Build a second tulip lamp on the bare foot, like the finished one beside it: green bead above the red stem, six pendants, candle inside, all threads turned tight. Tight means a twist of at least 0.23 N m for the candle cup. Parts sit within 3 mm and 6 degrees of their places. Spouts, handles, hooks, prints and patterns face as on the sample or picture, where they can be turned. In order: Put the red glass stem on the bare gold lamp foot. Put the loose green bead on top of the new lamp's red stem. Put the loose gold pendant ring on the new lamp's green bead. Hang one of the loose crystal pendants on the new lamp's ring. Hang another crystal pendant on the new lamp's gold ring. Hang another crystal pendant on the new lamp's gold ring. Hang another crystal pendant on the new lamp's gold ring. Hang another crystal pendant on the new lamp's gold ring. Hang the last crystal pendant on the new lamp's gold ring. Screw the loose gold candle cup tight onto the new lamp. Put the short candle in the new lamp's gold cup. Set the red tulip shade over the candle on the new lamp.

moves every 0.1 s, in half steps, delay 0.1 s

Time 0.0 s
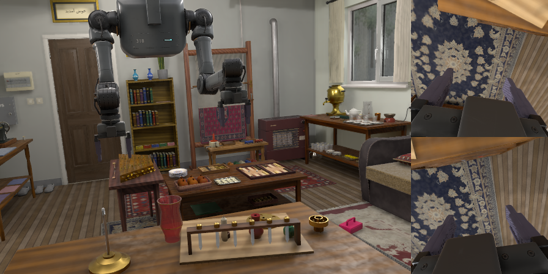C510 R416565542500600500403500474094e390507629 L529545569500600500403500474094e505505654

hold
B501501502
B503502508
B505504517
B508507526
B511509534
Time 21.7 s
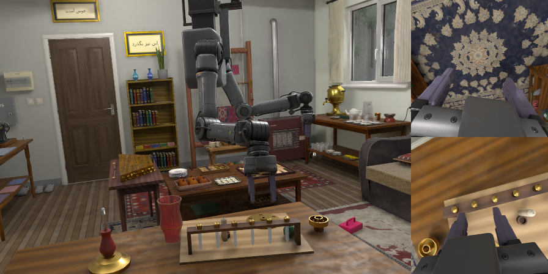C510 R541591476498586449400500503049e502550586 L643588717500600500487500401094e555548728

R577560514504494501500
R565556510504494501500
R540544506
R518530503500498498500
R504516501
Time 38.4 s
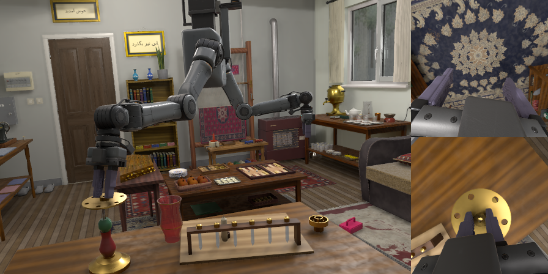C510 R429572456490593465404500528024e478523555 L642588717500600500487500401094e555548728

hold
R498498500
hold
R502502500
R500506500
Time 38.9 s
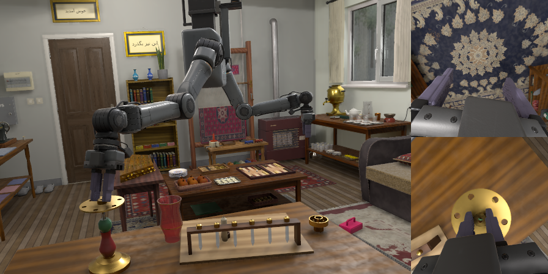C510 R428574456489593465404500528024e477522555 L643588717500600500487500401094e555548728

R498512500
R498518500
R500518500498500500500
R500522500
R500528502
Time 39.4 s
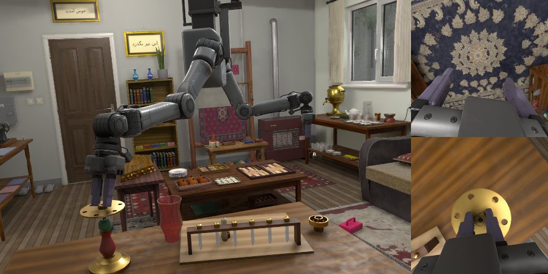C510 R428578456490593465404500528024e477522555 L643588717500600500487500401094e555548728

R500526500
R500522498
R500512500
R500502500
hold
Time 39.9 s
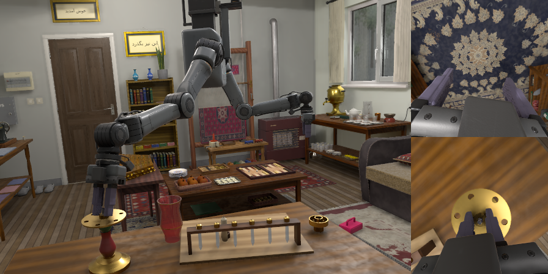C510 R428584456490593464404500528024e477522555 L643588717500600500487500401094e555548728

hold
R500502500500500500512
hold
hold
hold
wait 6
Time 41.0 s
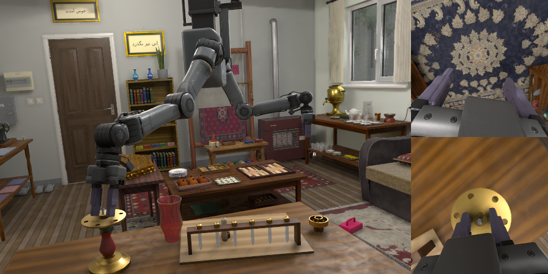C510 R428585457490593464404500528036e477522555 L643588717500600500487500401094e555548728

hold
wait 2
R500486500
R506472499498500502500
R528462502493500503500
R558460507490500502497
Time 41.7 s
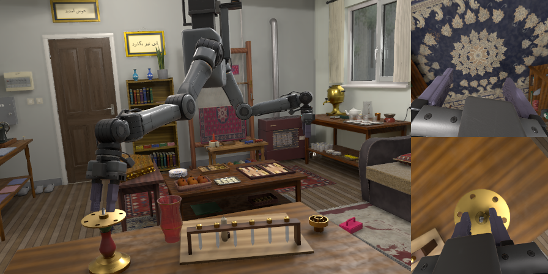C510 R429580456489592463404500528036e478523556 L642588717500600500487500401094e555548728

R585476511487500504500
R601494512485500504500
R609508513485500504500
R610516511485500504496
R606524511485498504500
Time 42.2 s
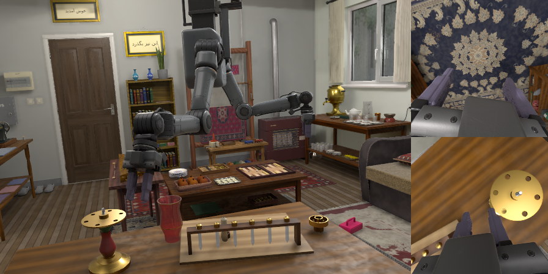C510 R454577460485586451404500529029e492540569 L643588717500600500487500401094e555548728

R603528512485498504500
R601534512483500505500
R599540512483500505500
R587546512485498504500
R571548509488498502500
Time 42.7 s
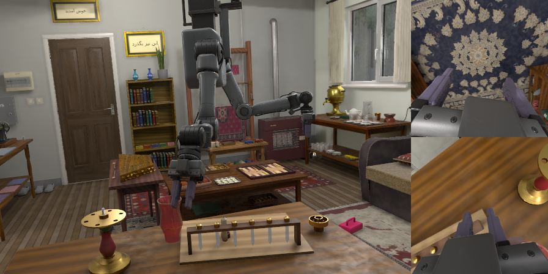C510 R482586463482577439404500528029e501549585 L643588717500600500487500401094e555548728

R544542505491500503500
R520530501
R504516499
hold
R500500500
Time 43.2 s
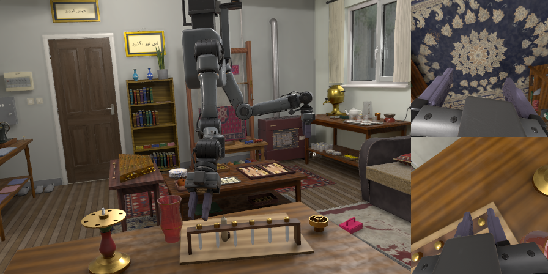C510 R491594464481573435404500528029e503551590 L643588717500600500487500401094e555548728

hold
hold
R500510500498500500500
R502520502
R502524502
R500522500
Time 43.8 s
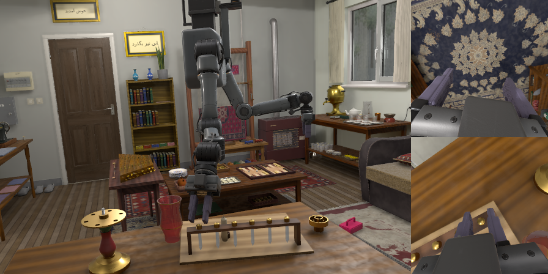C510 R491597465481573434404500528029e504551591 L643588717500600500487500401094e555548728

R500512498
hold
hold
R500498500500500500471
hold
hold
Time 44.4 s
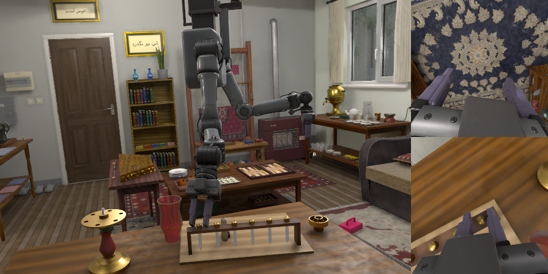C510 R491599465481573434404500528029e504551590 L643588717500600500487500401094e555548728

hold
hold
hold
hold
hold
R500488500
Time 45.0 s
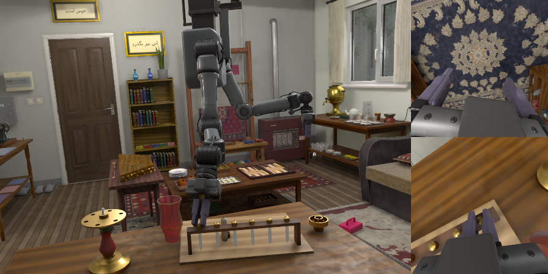C510 R491599465481573434404500528013e504551590 L643588717500600500487500401094e555548728

R500472500
R500448500
R498426498
R490414496
R477414492
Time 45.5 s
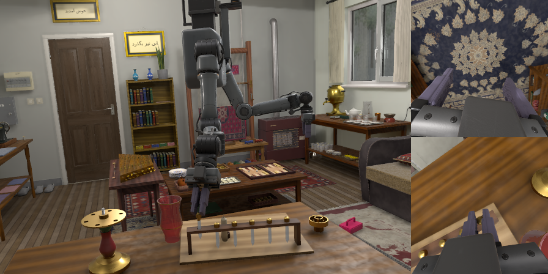C510 R491588465481573434404500528013e503551591 L643588717500600500487500401094e555548728

R452424486
R428436479500498500500
R413446472
R409456472
R405464473
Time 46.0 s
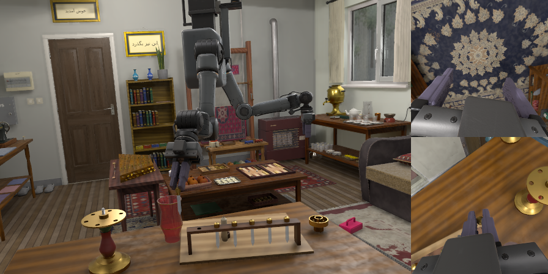C510 R476569460482573434404500527013e500548583 L643588717500600500487500401094e555548728

R403470473
R403476471
R403480471
R401484470
R401490472
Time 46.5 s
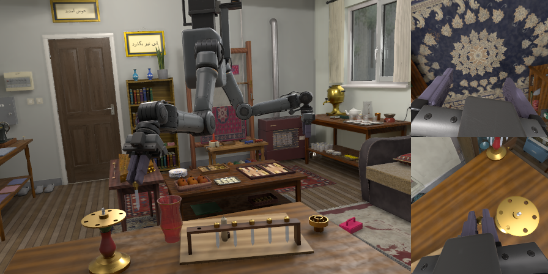C510 R450561452482573434404500527013e495540569 L643588717500600500487500401094e555548728

R409502476
R423512478
R454520487500498502500
R481522495
R494516501
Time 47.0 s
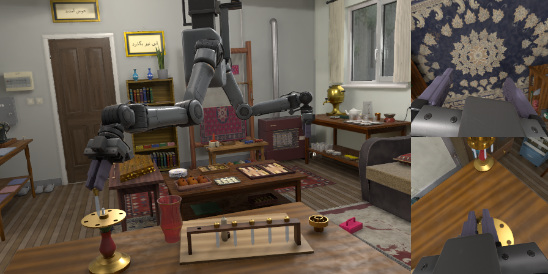C510 R428562445483573434403500526013e484529559 L642588717500600500487500401094e555548728

hold
R500500500
hold
R500502500
R500512500
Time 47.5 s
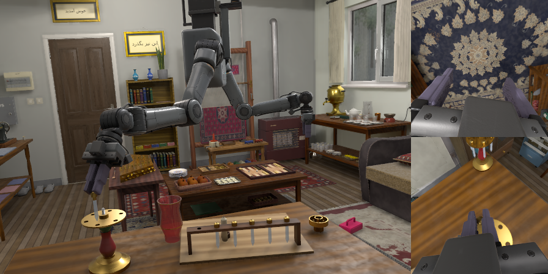C510 R427564445482573434403500526013e483529559 L643588717500600500487500401094e555548728

R500522500
R500534500
R500544500
R500556500
R500562502
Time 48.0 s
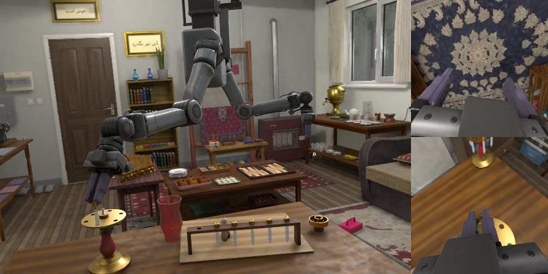C510 R427571445482573434403500526013e483529559 L643588717500600500487500401094e555548728

R500552502
R500536500
R500518498
R500504500
hold
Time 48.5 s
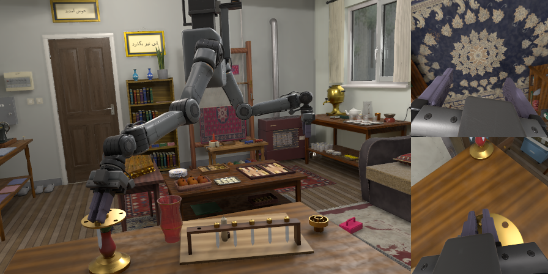C510 R427583445482573434403500526013e481528559 L643588717500600500487500401094e555548728

hold
R500500500500500500514
hold
hold
hold
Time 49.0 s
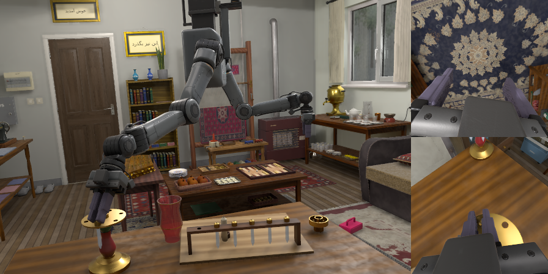C510 R427583445482573434403500526017e481528559 L643588717500600500487500401094e555548728

hold
hold
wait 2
R502488500
R508478501
R533476509502500498500
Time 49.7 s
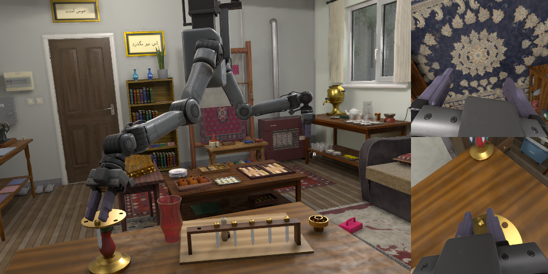C510 R428581445482573434403500526027e481528559 L642588717500600500487500401094e555548728

R560480516
R586490522504498499500
R602498524504496499500
R607504525504496499500
R607510527504498499500
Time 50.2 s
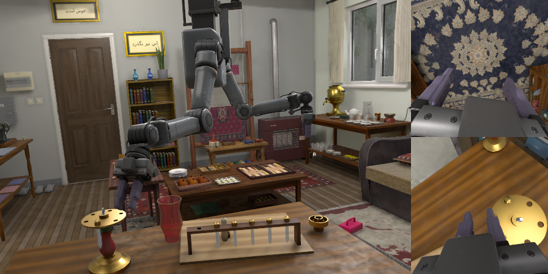C510 R448578450484575436403500524027e493539567 L643588717500600500487500401094e555548728

R607514527504498499500
R605516527506496499503
R603520524506496499500
R603522524504498499500
R603526526504498499500
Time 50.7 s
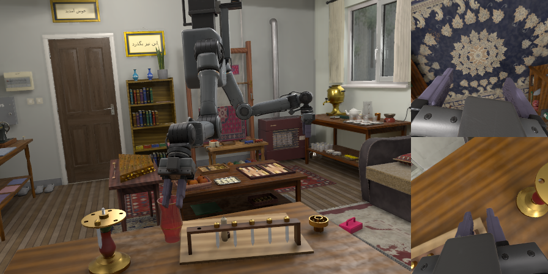C510 R478582458486578439402500522030e503547579 L642588717500600500487500401094e555548728

R601530526504498499500
R592536522504498499500
R578538518504496499500
R549536512
R519530505
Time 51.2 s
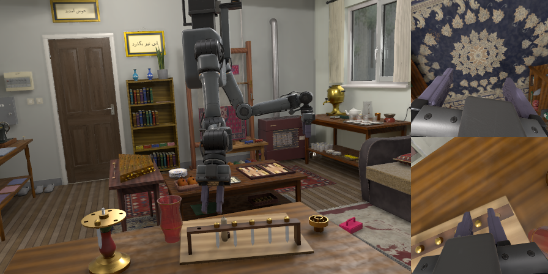C510 R502591464488580442402500519030e508550586 L643588717500600500487500401094e555548728

R504518503502500498500
hold
R500498500500500500500
R500500500
R500502500
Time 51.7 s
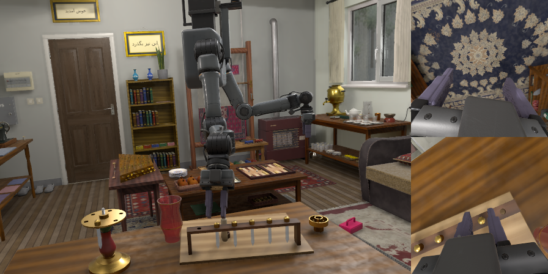C510 R503594465489581442402500519030e509550587 L643588717500600500487500401094e555548728

R500510500
R500520500
R500526500
R500522500
R500512500
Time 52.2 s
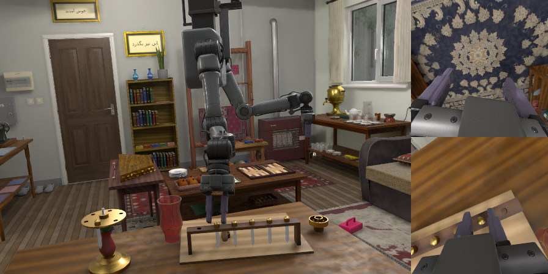C510 R503598465489581442402500519030e509550587 L643588717500600500487500401094e555548728

hold
hold
R500500500500500500470
hold
hold
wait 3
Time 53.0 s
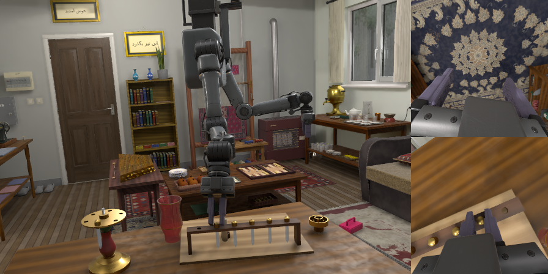C510 R504599465489581442402500519015e510550587 L643588717500600500487500401094e555548728

hold
hold
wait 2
R500488500
R500472500
R500448498
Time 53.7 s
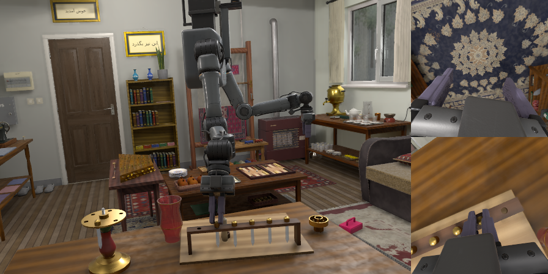C510 R504597465489581442402500519013e509550587 L643588717500600500487500401094e555548728

R498428500
R492418499500502500500
R480420497500504500500
R453426491500506500500
R427436487500508500500
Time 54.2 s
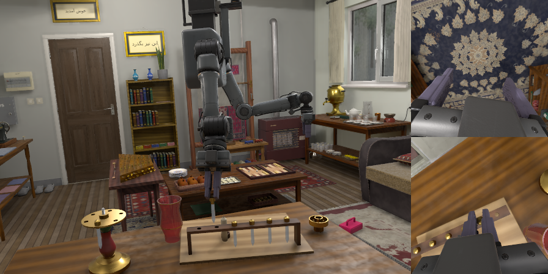C510 R500578465488581442402500521013e506550585 L643588717500600500487500401094e555548728

R413446486500510500500
R407454487500510500500
R403462485500510500500
R401466485500510500500
R401470486500510502500
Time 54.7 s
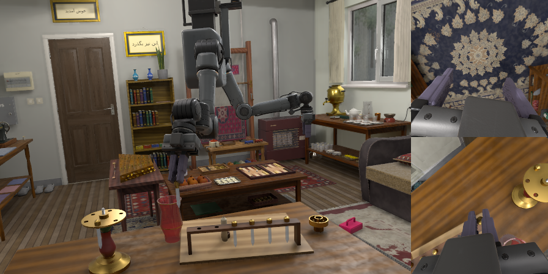C510 R475564460483581444405501530013e500546577 L643588717500600500487500401094e555548728

R399474486500510502500
R399478486500510500500
R399480484500508500500
R397484484500508500500
R397488486500510500500
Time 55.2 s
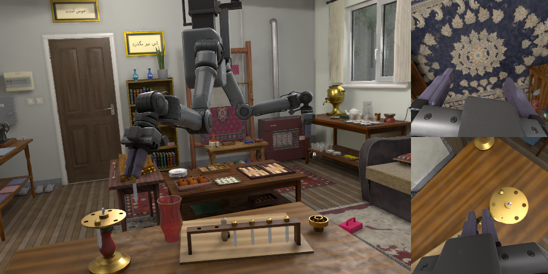C510 R447558456478581446408500538013e493539567 L643588717500600500487500401094e555548728

R397494486500510502500
R399504486500510502500
R411518488500510502500
R429530489500508500500
R458534495500506500500
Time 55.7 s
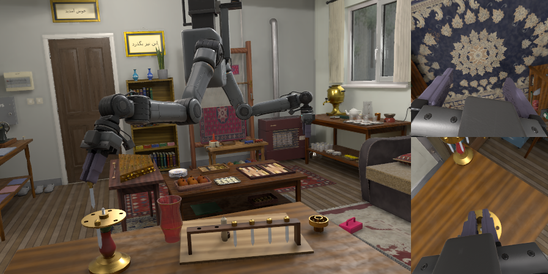C510 R421560452473581448411500546013e483528558 L642588717500600500487500401094e555548728

R484528499
R498518502
hold
hold
R500500500
hold
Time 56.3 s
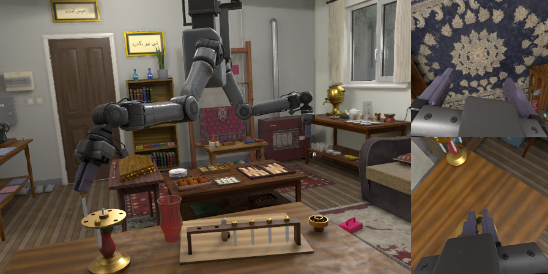C510 R417564451472581448412500548013e480525556 L643588717500600500487500401094e555548728

R505500509
R511498518
R518500527
R523500534
R525500534498500502500
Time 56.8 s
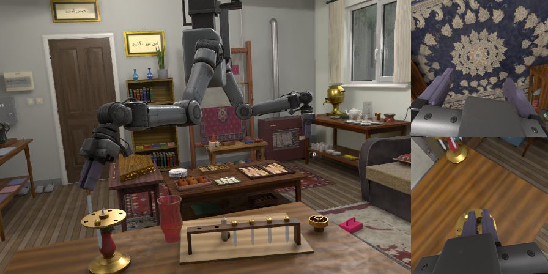C510 R420564456472581448412500548013e482529559 L643588717500600500487500401094e555548728

R523502534
R523502536
R523500534
R520500527
R515500523
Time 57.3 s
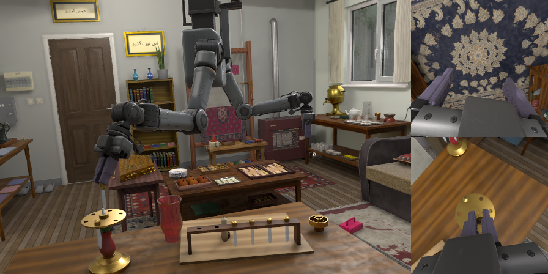C510 R427564465471580447412500548013e488539569 L643588717500600500487500401094e555548728

R508500511
hold
hold
hold
hold
R500500500498500500500
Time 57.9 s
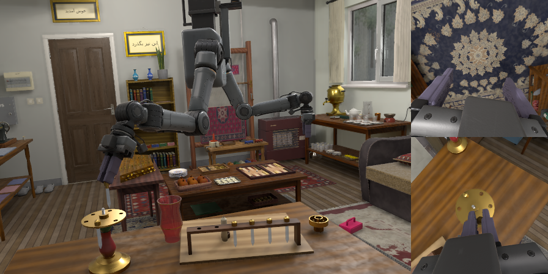C510 R428564468471580448412500548013e490541572 L643588717500600500487500401094e555548728

R497498495
R490498488
R483498477
R479498468
R477498466
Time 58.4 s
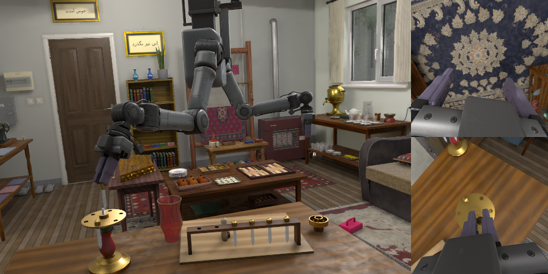C510 R426564464472580447412500548013e489539569 L643588717500600500487500401094e555548728

R475500466
R475500466
R475500466
R479500468
R482500475
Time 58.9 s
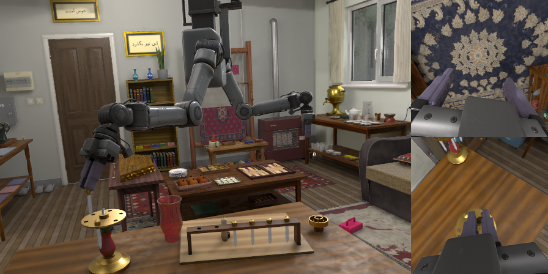C510 R419564454472580447412500548013e483530560 L643588717500600500487500401094e555548728

R488500484
R495500493
hold
hold
R507498509
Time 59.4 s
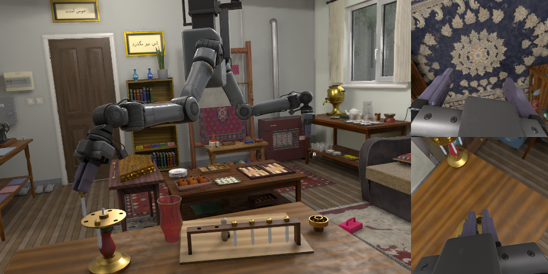C510 R417564451471580447412500548013e481526557 L643588717500600500487500401094e555548728

R513498518
R520500529
R523502534
R525502534
R525500534
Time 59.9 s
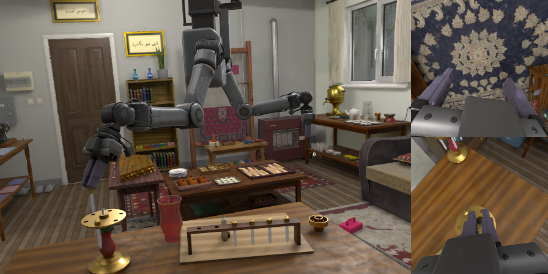C510 R421564458471580447412500548013e484532562 L643588717500600500487500401094e555548728

R525500534
R523502534
R520502529
R515500523
R508500511
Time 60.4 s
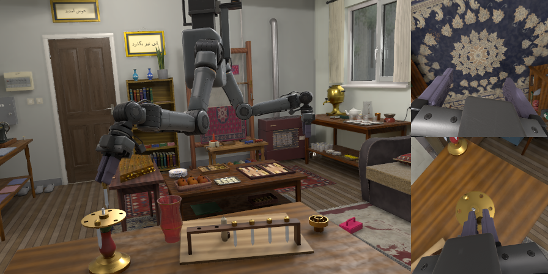C510 R428564467471580447412500548013e489540570 L643588717500600500487500401094e555548728

hold
hold
hold
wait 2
R493498491
R487498480
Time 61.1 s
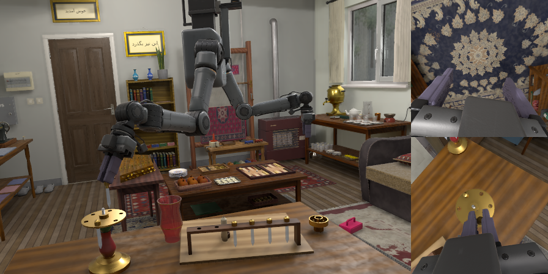C510 R428564468472580447412500548013e490541572 L643588717500600500487500401094e555548728

R480496471
R477498468
R475500466
R475500466
R475500466
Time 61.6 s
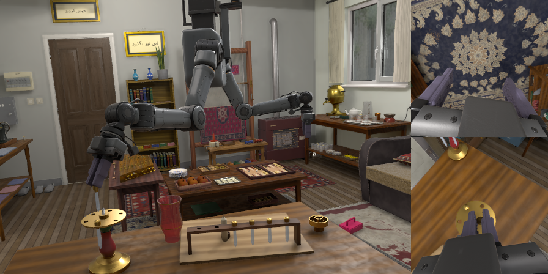C510 R422564459472580447412500548013e486535565 L643588717500600500487500401094e555548728

R477500466
R480500471
R485500477
R492500489
hold
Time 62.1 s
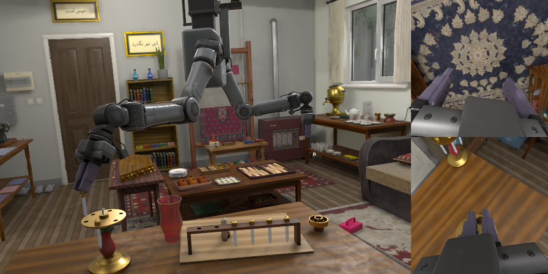C510 R417564451472580447412501548013e481526557 L643588717500600500487500401094e555548728

hold
R502510500
R502522500
R502536500
R500544500
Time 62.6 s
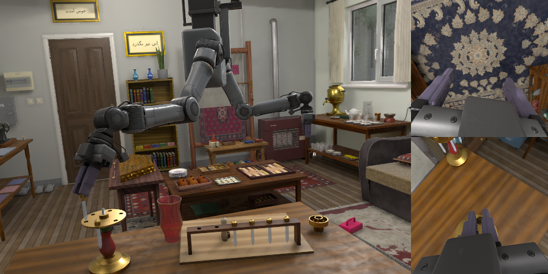C510 R417567451471580447412500548013e481526557 L643588717500600500487500401094e555548728

R500556500
R500562500
R500552502
R500534500
R500516500
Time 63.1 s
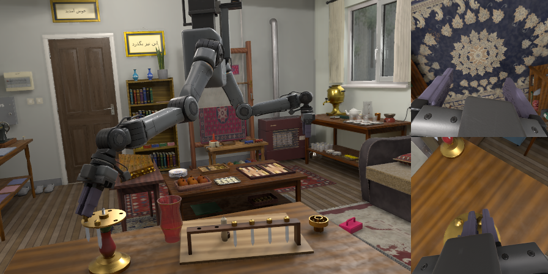C510 R417582451471580447412500548013e480525557 L643588717500600500487500401094e555548728

R500504500
hold
hold
R500500500502500500514
hold
hold
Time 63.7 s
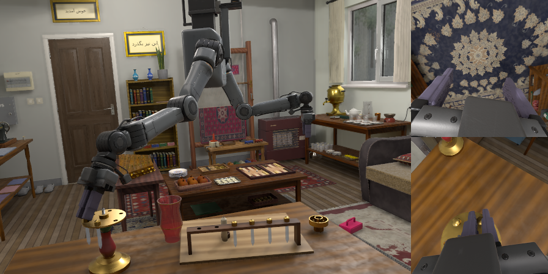C510 R417583451471580447412500548013e479525557 L643588717500600500487500401094e555548728

R500500500
hold
hold
hold
hold
R500486500
